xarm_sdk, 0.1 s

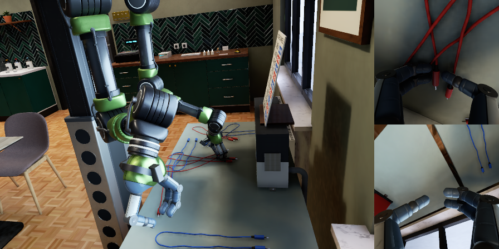R 320 -539 297, 15 -5 -99, 47 88 2, 24, tips 0 -21 129, 12 20 130, -12 20 131. L 338 268 2, 14 1 -99, -58 81 -7, 16, tips 0 17 129, 12 -17 130, -12 -17 131. Base. Camera 513 -962 679, -24 90 -36, 97 21 -11
right.set_servo_cartesian([320.1, -538.6, 296.7, 178.7, 9.1, 151.9])
right.set_gripper_position(163)
right.move_thumb(0.0, -21.1, 129.3)
right.move_index(11.5, 20.2, 130.4)
right.move_middle(-11.5, 20.2, 130.5)
left.set_servo_cartesian([338.4, 268.3, 1.6, -176.0, 6.8, -143.7])
left.set_gripper_position(111)
left.move_thumb(0.0, 16.7, 128.7)
left.move_index(11.5, -17.0, 130.1)
left.move_middle(-11.5, -16.5, 130.8)
base.move(0.0, 0.0, 0.0)

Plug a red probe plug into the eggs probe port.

right.set_servo_cartesian([320.4, -537.9, 297.2, 178.8, 9.1, 151.9])
right.set_gripper_position(166)
right.move_thumb(0.0, -21.4, 130.0)
right.move_index(11.5, 20.5, 130.5)
right.move_middle(-11.5, 20.5, 130.6)
left.set_servo_cartesian([335.7, 269.7, -4.8, -176.2, 6.8, -143.8])
left.set_gripper_position(71)
left.move_thumb(0.0, 12.7, 129.7)
left.move_index(11.5, -17.0, 131.1)
left.move_middle(-11.5, -12.4, 130.0)
base.move(-0.1, 0.1, 0.0)
